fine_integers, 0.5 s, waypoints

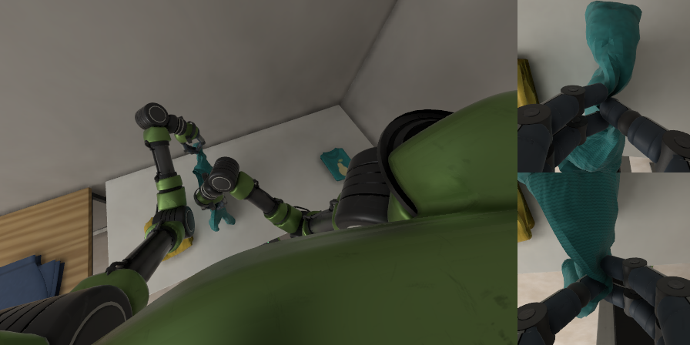R 310 62 393, 0 2 -100, 1 -100 -2, 0, tips 0 -6 146, 12 6 148, -12 5 146. L 580 68 404, 1 2 -100, -1 -100 -2, 0, tips 0 6 145, 12 -6 148, -12 -2 145. Base. Camera 91 -22 1045, 39 -17 -90, -39 -92 0
30998,6151,39261,-31216,-97,-27,0,0,-573,14569,1151,599,14795,-1152,453,14630,58017,6841,40425,-31224,153,-169,0,0,578,14465,1151,-558,14759,-1152,-164,14522,0,0,0

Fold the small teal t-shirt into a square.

30810,168,35106,-30117,15,-55,0,0,2167,12876,1152,-1774,13488,-1152,-1476,13544,58035,612,36206,-30104,247,-1038,0,0,-1876,12966,1151,1788,13462,-1152,1455,13608,5,20,4
